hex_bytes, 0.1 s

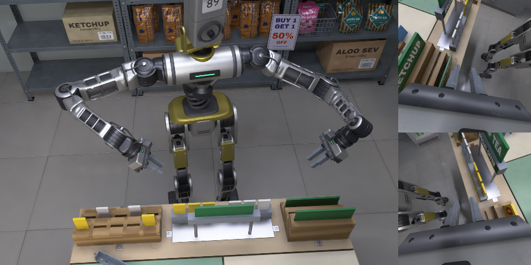R -168 1092 830, 64 77 -4, -6 0 -100, 24. L 387 1093 853, -64 77 -9, -15 0 99, 24. Base. Camera 1322, -2 74 68, 100 2 0

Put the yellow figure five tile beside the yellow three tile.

done
